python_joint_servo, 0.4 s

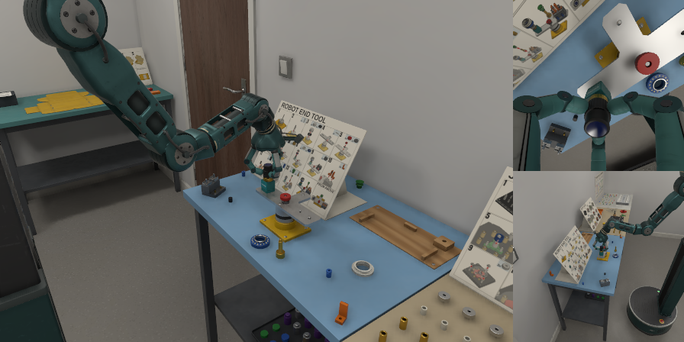R joints -11 25 81 7 -67 169, 574 110 991, 0 0 -100, -93 -37 0, 28, tips 0 -23 136, 19 11 135, -19 11 136. Torso joints 844. Base. Camera -56 -765 1529, 50 75 -44, 83 -56 -2
arm.servo_j([-0.193, 0.435, 1.415, 0.129, -1.162, 2.952])
arm.gripper.move(0.028)
arm.move_thumb(0.000, -0.023, 0.136)
arm.move_index(0.019, 0.011, 0.135)
arm.move_middle(-0.019, 0.011, 0.136)
torso.move(0.844)
base.move(0.000, 0.000, 0.000)

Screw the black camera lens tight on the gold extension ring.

arm.servo_j([-0.193, 0.436, 1.412, 0.129, -1.161, 2.952])
arm.gripper.move(0.035)
arm.move_thumb(0.000, -0.026, 0.136)
arm.move_index(0.021, 0.012, 0.135)
arm.move_middle(-0.022, 0.013, 0.136)
